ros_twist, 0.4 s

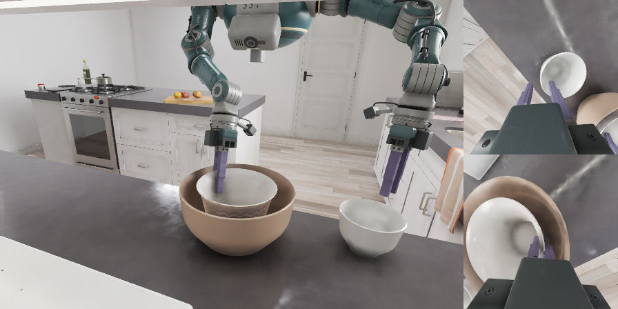R 424 5 91, 39 6 -92, -61 -73 -30, 7. L 349 374 126, 13 -7 -99, 86 -49 15, 33. Camera 939 226 391, -88 -32 -36, -35 94 2

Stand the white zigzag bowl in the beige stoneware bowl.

right_twist: {linear: {x: 0.001, y: 0.000, z: -0.017}, angular: {x: 0.00, y: 0.00, z: 0.00}}
right_gripper: {position: 0.000}
left_twist: {linear: {x: 0.000, y: 0.000, z: 0.000}, angular: {x: 0.00, y: 0.00, z: 0.00}}
left_gripper: {position: 0.033}
